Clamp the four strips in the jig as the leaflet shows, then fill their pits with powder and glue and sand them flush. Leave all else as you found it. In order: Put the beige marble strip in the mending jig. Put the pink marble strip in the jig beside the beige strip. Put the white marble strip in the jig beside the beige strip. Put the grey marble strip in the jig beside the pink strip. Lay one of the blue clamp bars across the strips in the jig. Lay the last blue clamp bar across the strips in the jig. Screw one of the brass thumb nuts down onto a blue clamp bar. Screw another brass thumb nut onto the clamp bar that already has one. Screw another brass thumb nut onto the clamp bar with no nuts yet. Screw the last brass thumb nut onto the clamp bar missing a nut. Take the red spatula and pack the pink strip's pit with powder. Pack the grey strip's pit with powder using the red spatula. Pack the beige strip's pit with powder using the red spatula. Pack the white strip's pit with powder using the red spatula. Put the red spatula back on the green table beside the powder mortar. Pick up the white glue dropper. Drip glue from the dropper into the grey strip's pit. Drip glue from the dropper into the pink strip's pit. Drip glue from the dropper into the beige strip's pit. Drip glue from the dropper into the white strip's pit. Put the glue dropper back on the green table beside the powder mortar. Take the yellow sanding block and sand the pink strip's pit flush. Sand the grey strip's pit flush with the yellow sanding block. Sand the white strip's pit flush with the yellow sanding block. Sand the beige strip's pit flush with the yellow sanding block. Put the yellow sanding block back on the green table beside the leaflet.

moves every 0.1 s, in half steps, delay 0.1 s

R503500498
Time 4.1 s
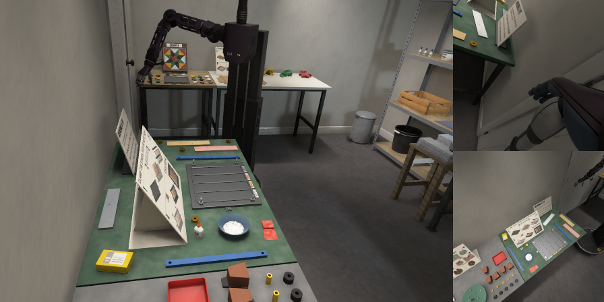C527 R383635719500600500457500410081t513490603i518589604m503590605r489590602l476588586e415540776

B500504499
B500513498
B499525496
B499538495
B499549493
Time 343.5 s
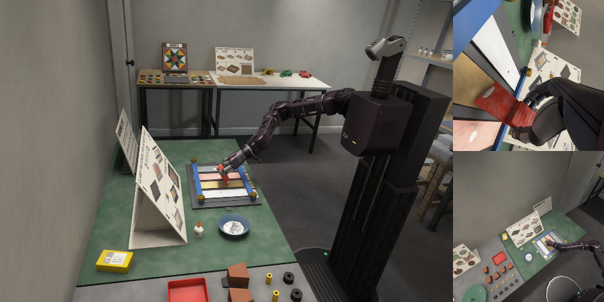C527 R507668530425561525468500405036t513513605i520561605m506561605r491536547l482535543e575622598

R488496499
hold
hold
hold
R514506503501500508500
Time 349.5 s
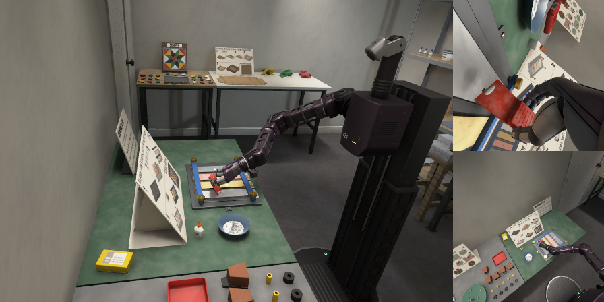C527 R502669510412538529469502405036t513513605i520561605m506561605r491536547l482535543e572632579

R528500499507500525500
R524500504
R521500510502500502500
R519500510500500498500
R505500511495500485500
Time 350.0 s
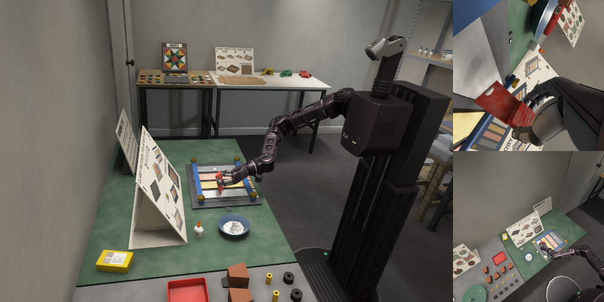C527 R507668512409528530469501405036t513513605i520561605m506561605r491536547l482535543e574635581

R489502511491500471500
R479502510488500463500
R479502508488500463500
R483494504491500473500
R488486501496500483500
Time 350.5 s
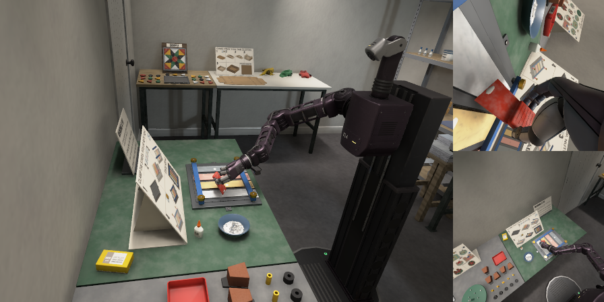C527 R503670514420554526469501405036t513513605i520561605m506561605r491536547l482535543e571628584

R483490506499500494500
R479498512500500502500
R485506508502500504500
R498508498503500506500
R515504490506500519500
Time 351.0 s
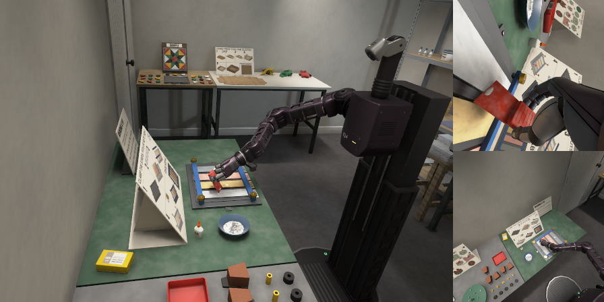C527 R500669516421555526470501405036t513513605i520561605m506561605r491536547l482535543e570626584

R526498487511500531500
R532496485514500540500
R530498483512500537500
R522500482507500525500e509522487
R514500479
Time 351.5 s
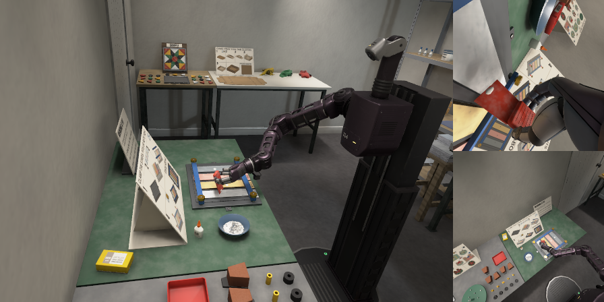C527 R505668513409529530469501405036t512513605i520561605m506561605r491536547l482535543e575635582

R510502477
R508502479500500498500
R497502486495500485500
R486502495491500471500
R478504502488500463500t506538486
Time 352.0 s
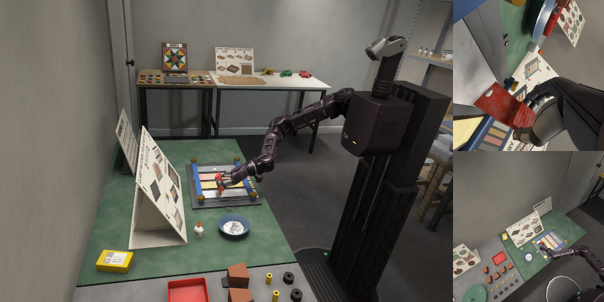C527 R506668509411534530469501405036t511513604i520561605m506561605r491536547l482535543e574635579

R477504504488500461500
R483494504491500471500
R492486503494500483500
R498486502
hold
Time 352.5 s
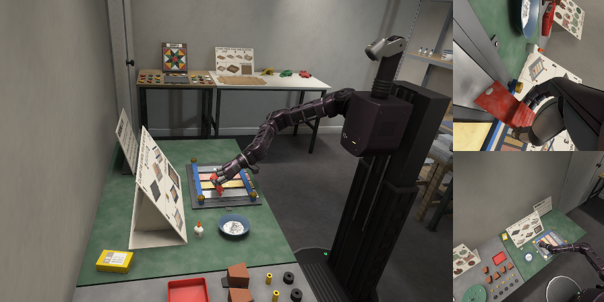C527 R502668510422557526469501405036t513513605i520561605m506561605r491536547l482535543e570627580

hold
hold
R488502501500500502500
R476504503502500504500
R481508504502500504500
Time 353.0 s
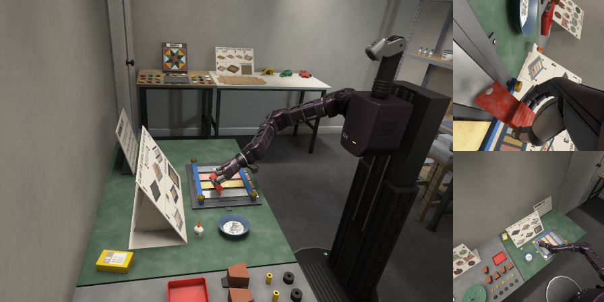C527 R499669511422556526469501405036t513513605i520561605m506561605r491536547l482535543e569627579

R500508500503500508500
R517504496506500519500
R527498493511500531500
R531498491512500537500e520534498
R533498493512500537500
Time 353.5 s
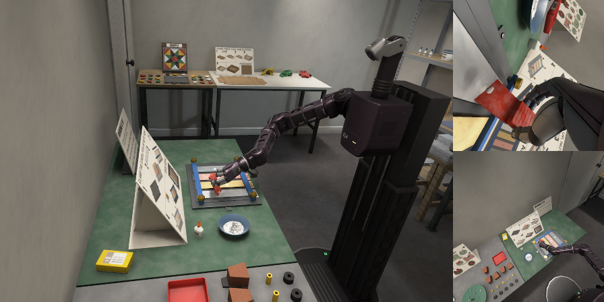C527 R501669510414542529469501405036t513513605i520561605m506561605r491536547l482535543e572632579

R528500499509500525500
R524500504
R521502510
R519502512500500498500
R505500511495500485500
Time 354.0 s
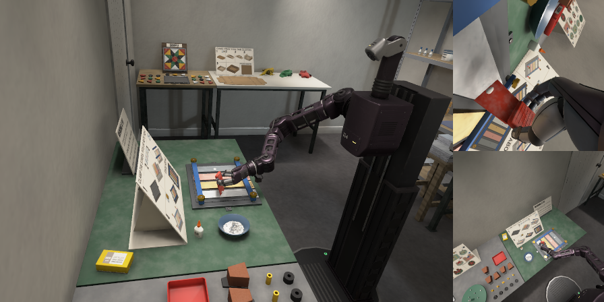C527 R507668512409528530469501405036t513513605i520561605m506561605r491536547l482535543e575636580

R489502511491500471500
R479502510488500463500
R479502508488500463500
R485494505491500471500
R486484501494498483500
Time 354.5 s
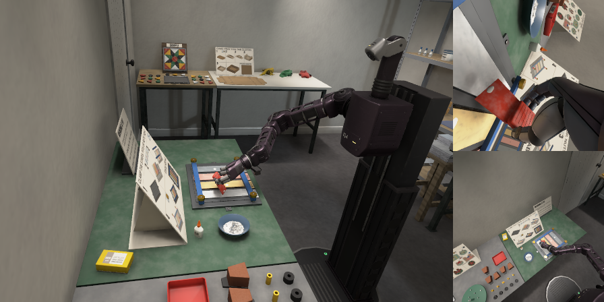C527 R504670514419553527469501405036t514513605i520561605m506561605r491536547l482535543e573631584

R472484497495500489500
R458486498497500490500
R468492497
R486494497
R500498498
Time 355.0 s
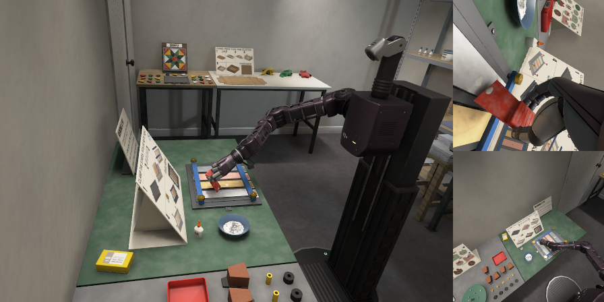C527 R497668514425561525470502405036t514513605i520561605m506561605r491536547l482535543e569625581

hold
hold
R515506508503500510500
R525512513506500521500e518524520
R525514511506500519500e517524514
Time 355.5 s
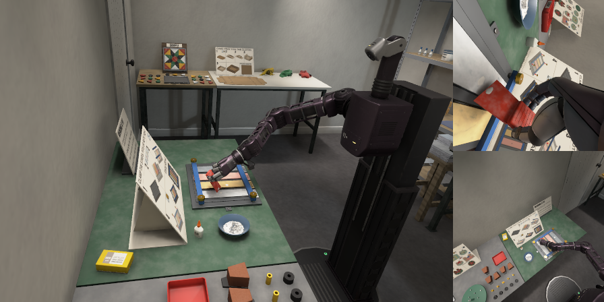C527 R498668515422557526470501405036t514513605i520561605m506561605r491536547l482535543e569626582

R514510499503500510500
R504506496502500504500
R502502496
hold
hold
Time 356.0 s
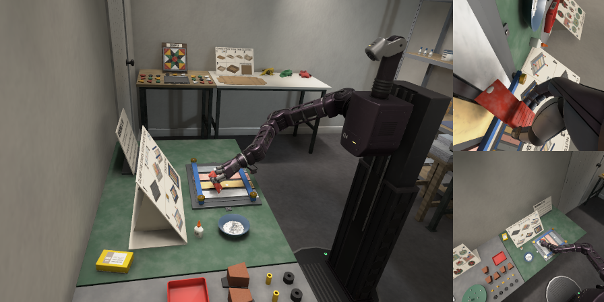C527 R500670516418551527469501405036t513513605i520561605m506561605r491536547l482535543e572629584

hold
R513498493506500515500
R523496488511500531500
R530496485514500540500
R530498485512500537500
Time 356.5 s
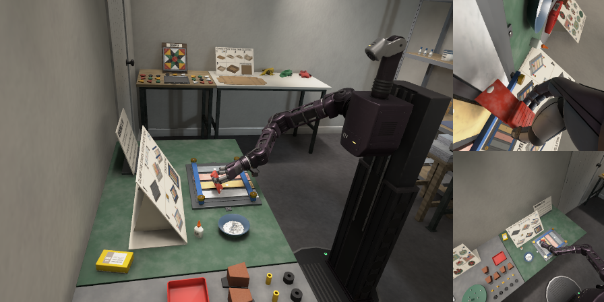C527 R503669515412538529469502405036t514513605i520561605m506561605r491536547l482535543e573632583

R522500482509500525500
R514500479
R510502477
R506502479500500498500
R497500486495500485500
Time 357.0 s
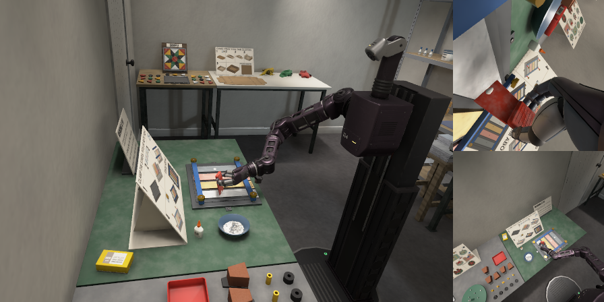C527 R507668510408524531469502405036t512513604i520561605m506561605r491536547l482535543e576638579

R484502496489500471500
R478502502486500462500
R477502504488500463500
R486494503491500473500
R487488507494500483500
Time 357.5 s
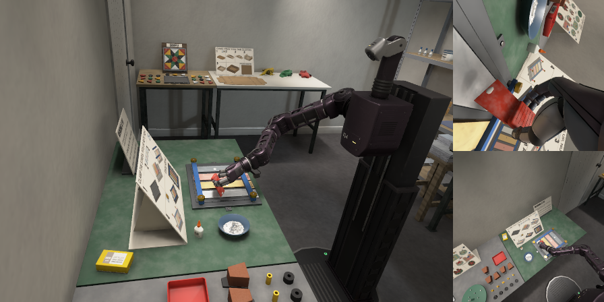C527 R503669510417549527469502405036t513513605i520561605m506561605r491536547l482535543e573633579

R476484516495500487500
R465488526497500488500e483462510
R474492519497500492500
R489494507498500496500
hold
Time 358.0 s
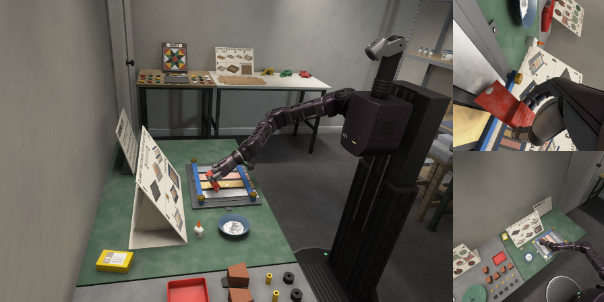C527 R497667514423558525470501405036t513513605i520561605m506561605r491536547l482535543e569626581

hold
hold
R505486492
R508474479
R515468451498500498500
R520472424498500496500
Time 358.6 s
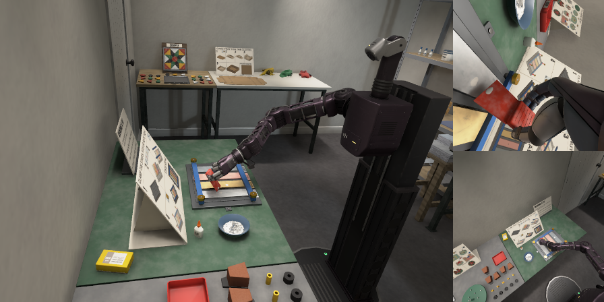C527 R497665512423558525470501405036t513513605i520561605m506561605r491536547l482535543e568624581

R524478406499500494500
R527484400
R529488398498500496500
R529492398499500494500
R529496398499500494500e501492410
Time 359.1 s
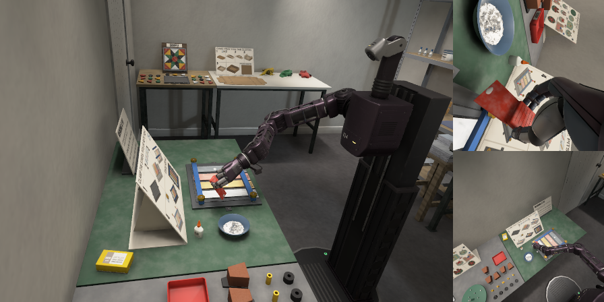C527 R503660490425562525470501405036t513513605i520561605m506561605r491536547l482535543e565624563

R529500398498500496500
R528510406498500496500
R524520420498498496500
R515528451
R508530479
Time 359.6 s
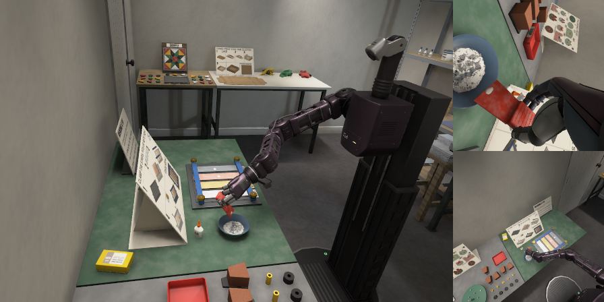C527 R509662466429566524470502405036t513513605i520561605m506561605r491536547l482535543e568624541

R502520498
R502506500
hold
hold
R510504497501500506500
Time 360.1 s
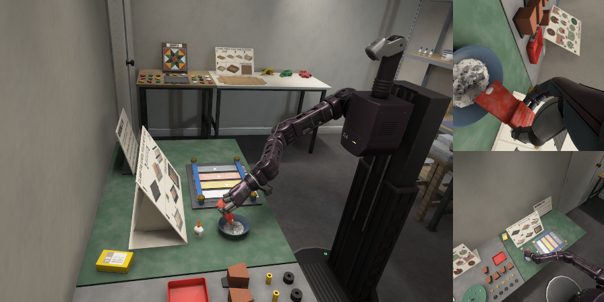C527 R510667463429566523470502405036t513513605i520561605m506561605r491536547l482535543e570626537

R521510496505500515500
R529512493508500523500
R529508491509500527500
R527504491511500531500
R525500493511500533500
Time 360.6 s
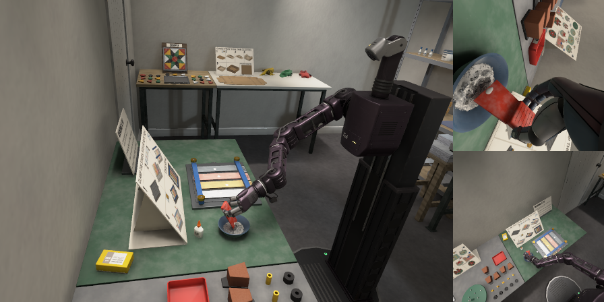C527 R515668462417549527470502405036t513513605i520561605m506561605r491536547l482535543e573631536

R519498494509500527500
R515496495506500519500e503502488
R508498499503502510500
hold
hold
